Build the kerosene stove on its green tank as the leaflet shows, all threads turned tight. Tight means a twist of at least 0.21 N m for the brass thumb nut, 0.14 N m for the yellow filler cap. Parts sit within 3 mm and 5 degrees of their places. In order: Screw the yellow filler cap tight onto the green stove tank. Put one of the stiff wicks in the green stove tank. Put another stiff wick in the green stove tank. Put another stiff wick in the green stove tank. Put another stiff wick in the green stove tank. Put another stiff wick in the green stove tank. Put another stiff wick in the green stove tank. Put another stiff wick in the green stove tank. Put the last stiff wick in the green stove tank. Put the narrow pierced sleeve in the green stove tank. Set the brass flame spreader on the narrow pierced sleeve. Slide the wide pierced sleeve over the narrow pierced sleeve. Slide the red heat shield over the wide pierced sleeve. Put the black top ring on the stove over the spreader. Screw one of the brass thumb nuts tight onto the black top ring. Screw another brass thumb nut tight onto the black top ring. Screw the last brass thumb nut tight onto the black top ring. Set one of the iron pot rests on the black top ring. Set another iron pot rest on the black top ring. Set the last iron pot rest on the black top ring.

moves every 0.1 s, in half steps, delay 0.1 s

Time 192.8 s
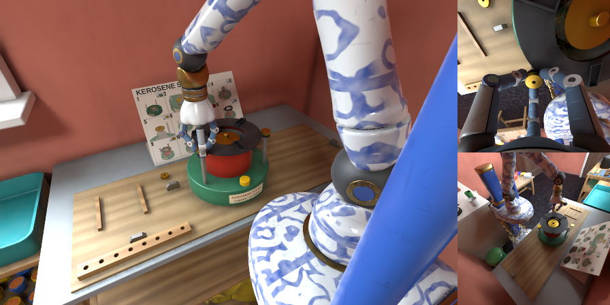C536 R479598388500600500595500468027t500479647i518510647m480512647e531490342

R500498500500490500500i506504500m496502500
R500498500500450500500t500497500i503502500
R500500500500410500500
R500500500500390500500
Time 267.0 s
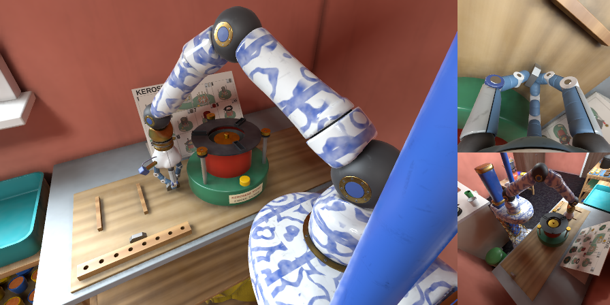C536 R449642401500600500455500589007t500484646i507507642m494507642e505524375

Ri492490495m507490495
hold
Ri493489494
Rt500517491m506489494
R500496500
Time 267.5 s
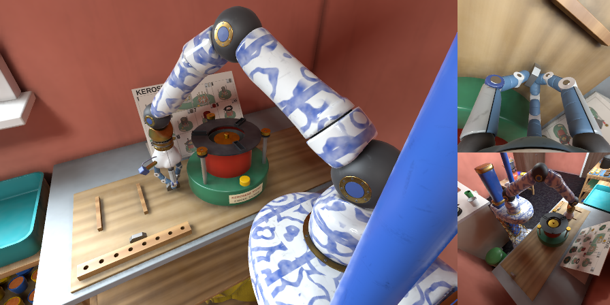C536 R449642401500600500455500589007t500484646i506506643m494506643e505524375

R500478500500498500500t500516491i494488493
R500454500
R501422499500494500500t500515493i489491492m510491493
R503398500500490497500
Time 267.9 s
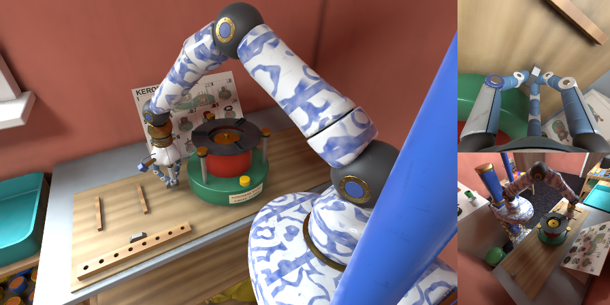C536 R449639401499600500454500589006t500484646i506506643m494506643e506522374

R507386504500486497500
R515384508497484497500
R526386513497482497500
R538392518497480497500
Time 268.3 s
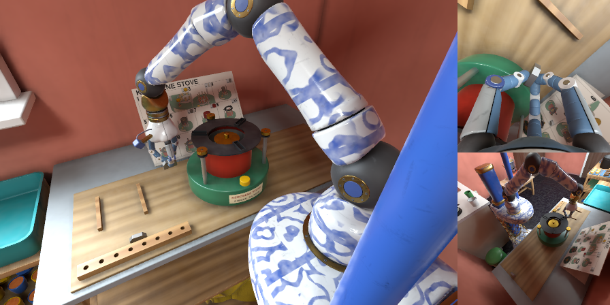C536 R450615402500600499447501585006t500484646i506506643m494506643e513511370

R554404527497480497500
R570416537497480497500
R584436544497480497500
R594454548497478497500e558478505
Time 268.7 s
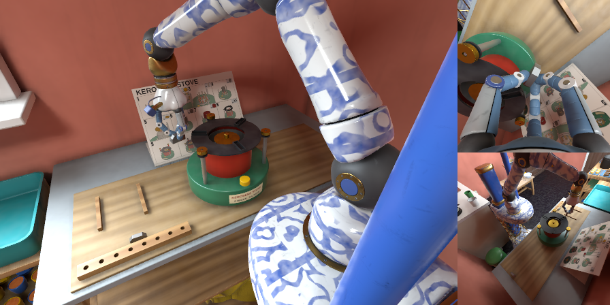C536 R458597406502600498436502577006t500484646i506506643m494506643e524503367

R600474551496480496500
R603486554498480496500
R604492552498482496500
R604492552497484497500
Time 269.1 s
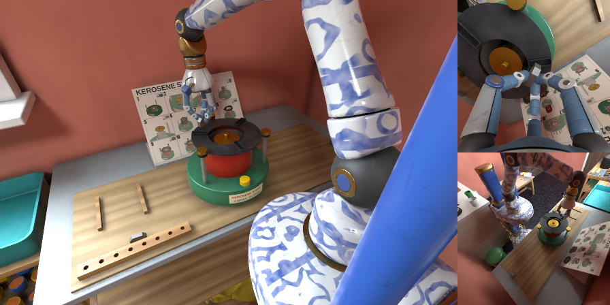C536 R481588418503600497424505565006t500484646i506506643m494506643e536498367

R603496554497486497500
R596500550499486499500
R567518534499490499500
R536534517
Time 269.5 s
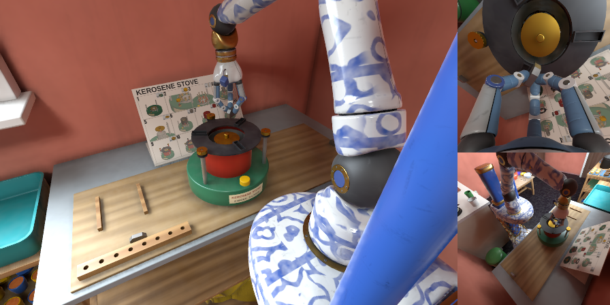C536 R502587429505600496418506556006t500484646i506506643m494506643e544497369

R512530505
R501512501501500499500
R500500500
hold
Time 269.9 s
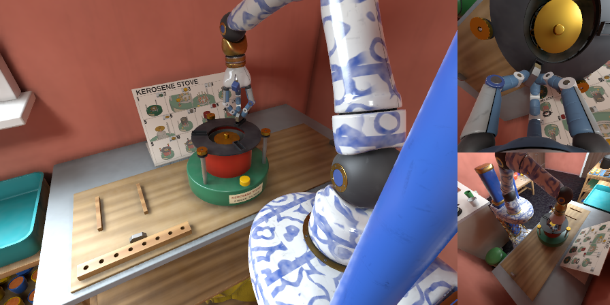C536 R506593431505600495417507555006t500484646i506506643m494506643e545498371

R500500500
R497506500501498499500
R497514500
R497518500501498499500
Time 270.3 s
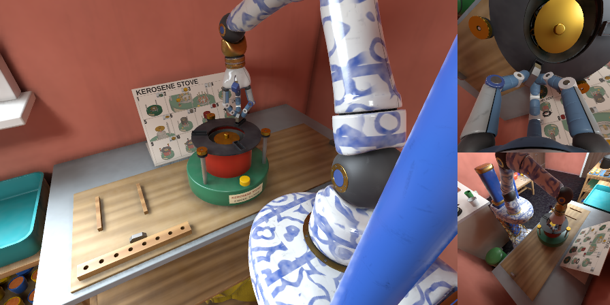C536 R506593431506600496416507554006t500484646i506506643m494506643e545499371

R500518500
R500510500
hold
hold
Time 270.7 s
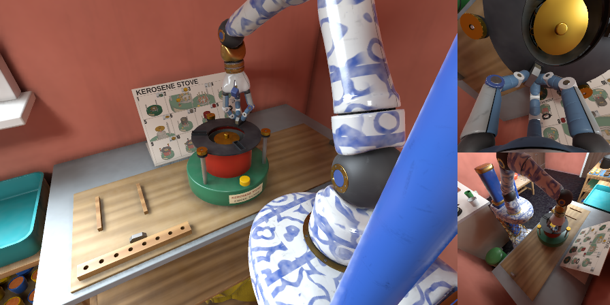C536 R506596431507600497416507554006t500484646i506506643m494506643e545499372

R500498500t500508496i495495496m505495496
R500496500t500501500i499500500m501500500
Rt500499500i501500500m499500500
Rt500498500i501501500m498501500
Ri502501500
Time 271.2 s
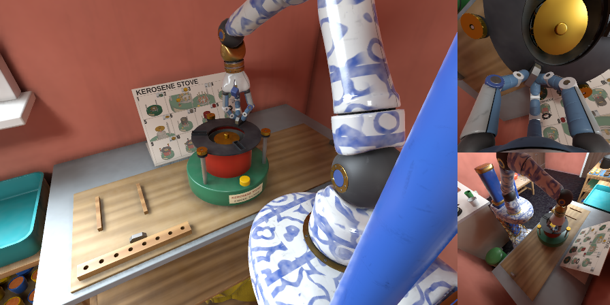C536 R506596431507600497416507554009t500482647i507507644m493507644e545499372

Rt500498500i502501500m498501500
Rt500493500i510504502m491504502
Ri511504502m489504502
Rt500496500i510504503m489504503
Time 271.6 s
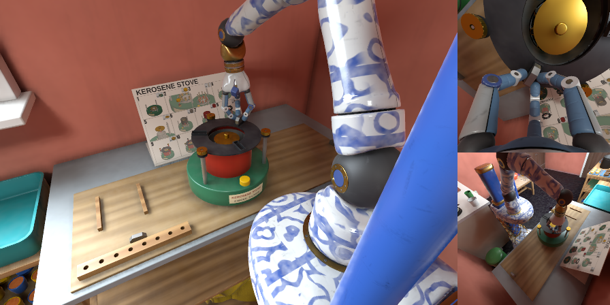C536 R506596431507600497416507554019t500477647i512509644m488509644e545499372

Ri507502502
R500498500i504501501m496501501
R500484500
R497466497500498500500t500498500i503501500m497501500
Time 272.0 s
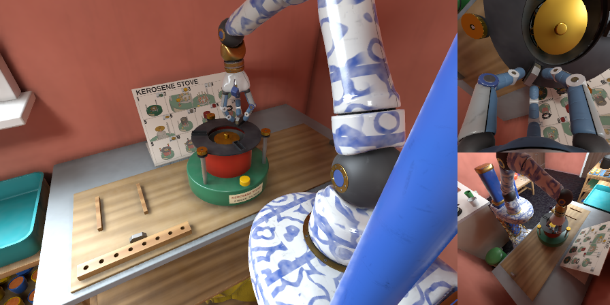C536 R506596431507600497416507554033t500475647i521512647m480512646e545499372

R482454481500486500500t500493500i508504500m492504500
R464454462500474500500t500487500i512507500m488507500
R444476440499462499500i511506500m489506500
R429502427499452499500
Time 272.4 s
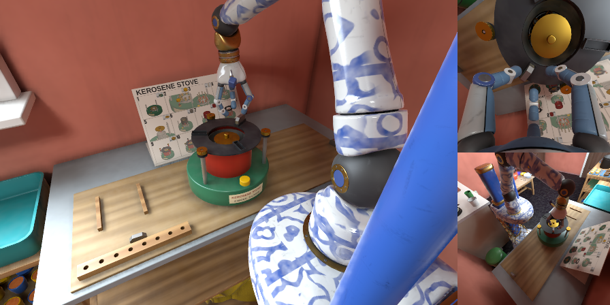C536 R501587426507600498410507543051t500466647i529517647m471517646e544496367

R424518420497446500500t500497500
R424520420497440500500
R424518420497436500500e480502498
R421518420497432500500
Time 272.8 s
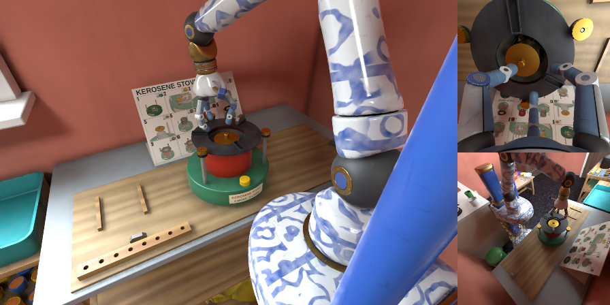C536 R485590409508600500400508503061t500461647i534519647m466519646e540495363

R423520418496430502500
R423520418496428502500
R424520420496426502500
R424520420496424502500
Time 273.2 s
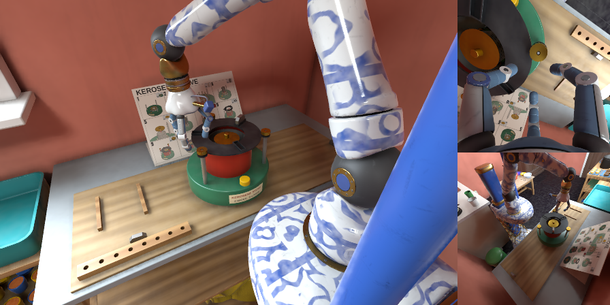C536 R469594392507600502412507454062t500461647i534519647m466519646e535496363

R423518418496424502500
R424520420496426502500
R424526420494426503500
R426534424494428503500
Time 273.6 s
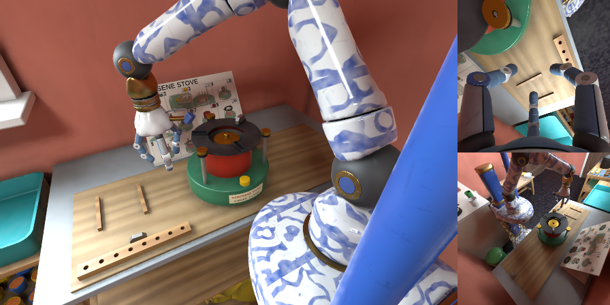C536 R453598375506600502449505414062t500461647i534519647m466519646e526501365

R432546429496432504500
R438562435496434504500
R447576443496438504500
R456590454496444504500
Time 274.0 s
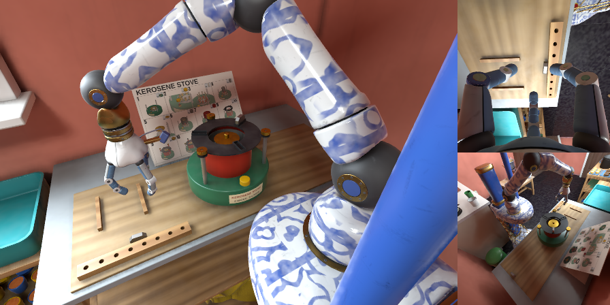C536 R440609360503600501496501400062t500461647i534519647m466519646e513510368

R469600469496450504500
R481602480497456503500e460564523
R491586489497466503500
R496564496499478504500
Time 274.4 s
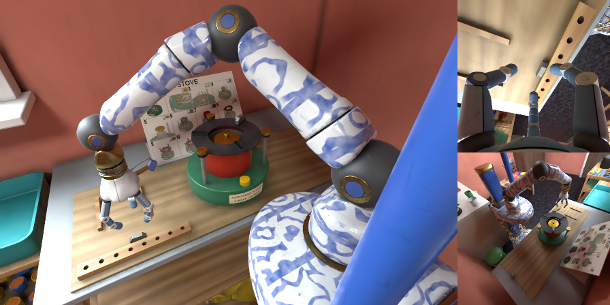C536 R434630353501600499530499405062t500461647i534519647m466519646e502523371

R500534500500490503500
R501512501
hold
hold
